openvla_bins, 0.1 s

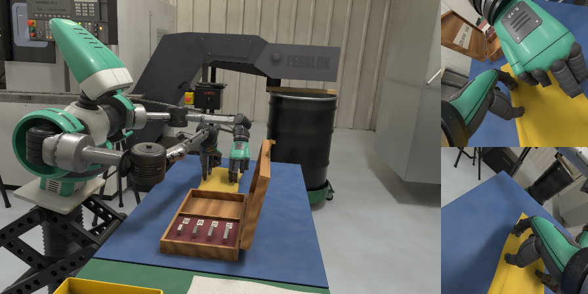R -55 106 1394, -4 96 27, 12 -26 96, 50, tips 15 14 124, 24 79 125, 7 79 125, -10 40 66, -21 39 60. L 53 114 1382, -4 96 27, 13 -26 96, 50, tips 15 -14 125, 24 -78 125, 6 -78 125, -10 -40 66, -21 -39 59. Base. Camera 1344, 5 -96 -27

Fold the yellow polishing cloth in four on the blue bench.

128 128 128 128 128 128 106 128 128 128 128 128 128 128 128 128 128 128 128 128 128 128 128 126 127 128 128 128 107 128 128 128 128 128 128 128 129 127 128 128 128 128 128 128 128 128 128
